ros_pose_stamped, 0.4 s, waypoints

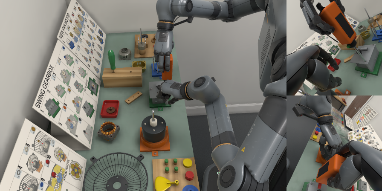R 448 -62 244, -2 0 -100, 3 100 0, 36, tips 12 19 123, 26 70 124, 6 75 125, -14 43 56. L 429 34 151, 30 -12 -95, -88 34 -32, 9, tips 17 -29 124, 25 -64 125, 6 -44 75, -13 -40 67. Base. Camera 275 795 933, 22 -68 -70, -96 -26 -6
right_pose: {position: {x: 0.4478, y: -0.0624, z: 0.2438}, orientation: {x: -0.013, y: -1.000, z: 0.002, w: 0.011}}
right_gripper: {position: 0.0364}
right_thumb: {thumb_x: 0.0125, thumb_y: 0.0192, thumb_z: 0.1230}
right_index: {index_x: 0.0256, index_y: 0.0695, index_z: 0.1239}
right_middle: {middle_x: 0.0056, middle_y: 0.0746, middle_z: 0.1247}
right_ring: {ring_x: -0.0136, ring_y: 0.0428, ring_z: 0.0564}
left_pose: {position: {x: 0.4289, y: 0.0343, z: 0.1507}, orientation: {x: -0.557, y: 0.815, z: -0.135, w: 0.090}}
left_gripper: {position: 0.0089}
left_thumb: {thumb_x: 0.0168, thumb_y: -0.0287, thumb_z: 0.1238}
left_index: {index_x: 0.0251, index_y: -0.0643, index_z: 0.1247}
left_middle: {middle_x: 0.0056, middle_y: -0.0439, middle_z: 0.0749}
left_ring: {ring_x: -0.0131, ring_y: -0.0402, ring_z: 0.0667}
base: {forward: 0.0000, left: 0.0000, turn_left: 0.000}

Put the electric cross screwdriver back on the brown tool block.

right_pose: {position: {x: 0.4445, y: -0.0633, z: 0.2656}, orientation: {x: 0.035, y: -0.999, z: 0.004, w: 0.015}}
right_gripper: {position: 0.0215}
right_thumb: {thumb_x: 0.0310, thumb_y: 0.0552, thumb_z: 0.1109}
right_index: {index_x: 0.0248, index_y: 0.0549, index_z: 0.1196}
right_middle: {middle_x: 0.0056, middle_y: 0.0546, middle_z: 0.1179}
right_ring: {ring_x: -0.0134, ring_y: 0.0428, ring_z: 0.0565}
left_pose: {position: {x: 0.4303, y: 0.0341, z: 0.1502}, orientation: {x: -0.557, y: 0.815, z: -0.135, w: 0.090}}
left_gripper: {position: 0.0087}
left_thumb: {thumb_x: 0.0169, thumb_y: -0.0288, thumb_z: 0.1238}
left_index: {index_x: 0.0250, index_y: -0.0647, index_z: 0.1248}
left_middle: {middle_x: 0.0056, middle_y: -0.0439, middle_z: 0.0746}
left_ring: {ring_x: -0.0131, ring_y: -0.0402, ring_z: 0.0661}
base: {forward: -0.0001, left: 0.0000, turn_left: 0.000}
